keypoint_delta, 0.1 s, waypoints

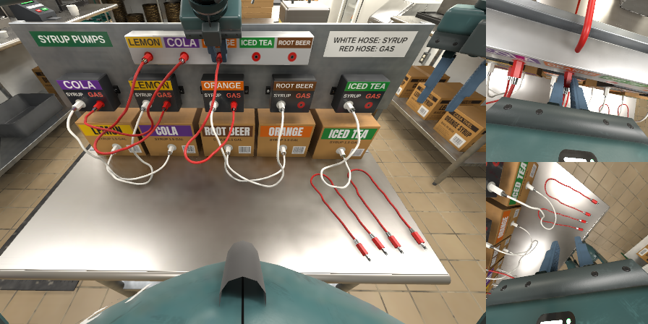R 333 165 312, 1 100 0, 71 -1 -70, 30. L -57 161 514, 1 84 54, 100 -1 -1, 14. Base. Head 0 46. Camera 521, 0 71 70, 100 0 0

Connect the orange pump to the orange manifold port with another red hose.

R500502503501500500501500500 L483503512517490506545496505 B500500500 E495496
